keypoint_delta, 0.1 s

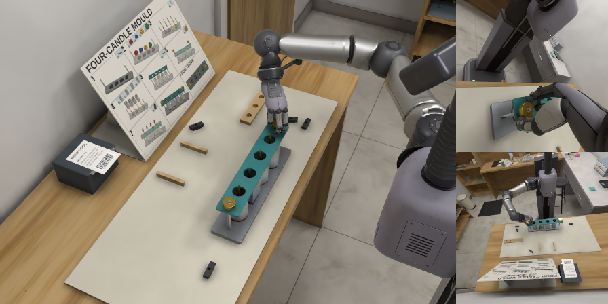R 126 942 1004, 0 100 -1, 17 -1 -98, 32, tips 13 17 104, 20 62 105, 6 62 106, -9 34 55. Base. Camera 1063, 0 72 69, 100 0 0

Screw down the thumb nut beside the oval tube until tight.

R501500500499500505501500496t500499500i500500500m500500500r500500500 B500500500
